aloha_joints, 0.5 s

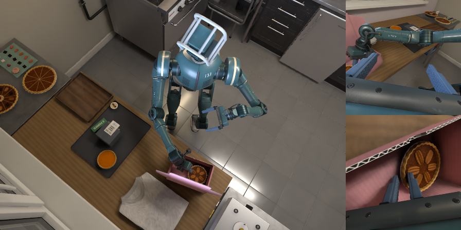R joints 64 3 -45 48 -119 74 -129, 643 7 28, 21 49 -85, 32 78 53, 20. L joints 45 44 -22 129 -84 69 -15, 388 69 268, 22 -89 -40, -98 -20 -8, 110. Torso joints 368. Base. Camera 881 -127 1492, -38 0 -92, -9 100 4
[0.793, 0.768, -0.379, 2.248, -1.468, 1.196, -0.269, 1.00, 1.116, 0.053, -0.788, 0.842, -2.082, 1.293, -2.243, 0.19, 0.368, 0.000, 0.000, 0.000]

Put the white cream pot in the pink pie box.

[0.792, 0.769, -0.378, 2.248, -1.468, 1.196, -0.270, 1.00, 1.149, 0.083, -0.784, 0.908, -2.064, 1.355, -2.198, 0.19, 0.368, 0.000, 0.000, 0.000]
